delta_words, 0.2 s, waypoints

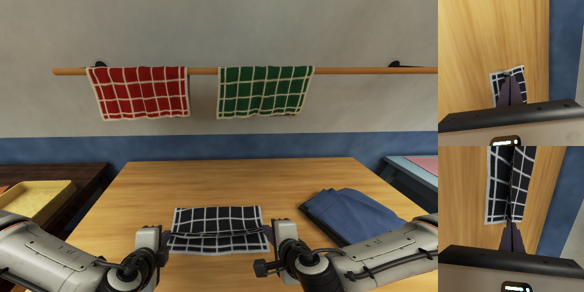R 165 513 274, -3 71 70, -3 -71 71, 2. L -176 515 257, -3 71 71, -3 -71 71, 2. Base. Head 0 32. Camera 1389, 0 53 85, 100 0 0

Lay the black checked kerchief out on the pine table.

R down 15 near 10 close 2 L down 15 near 10 close 2 B500500500
